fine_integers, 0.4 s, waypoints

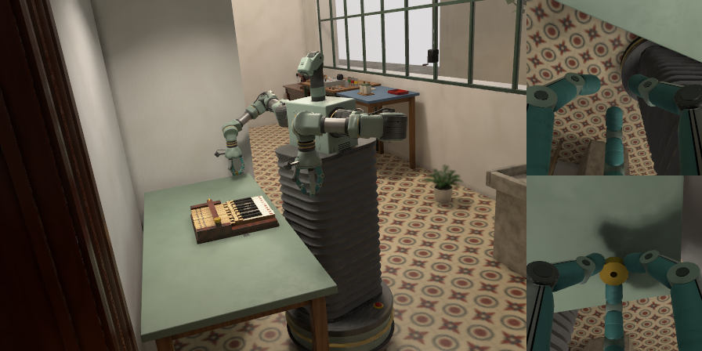R 164 -586 41, 0 0 -100, -89 -46 0, 21, tips 0 -18 146, 16 10 146, -16 9 145. L 370 331 220, 0 0 -100, 52 -85 0, 32, tips 0 24 147, 20 -12 147, -21 -12 147. Base. Camera 1261 1468 771, -50 -81 -31, -82 56 -12
16401,-58637,4146,-26804,16366,-13,2103,0,-1820,14560,1591,974,14553,-1630,915,14529,37038,33092,22041,-30238,-8470,-5,3153,0,2362,14667,2023,-1207,14680,-2088,-1207,14659,0,0,0

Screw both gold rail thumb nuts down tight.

16401,-58637,5146,-26813,16357,8,624,0,182,13460,-920,-636,12852,872,-486,12928,37002,33115,22043,-30334,-8547,-19,3082,0,2371,14667,2033,-1206,14715,-2038,-1194,14702,4,8,-3
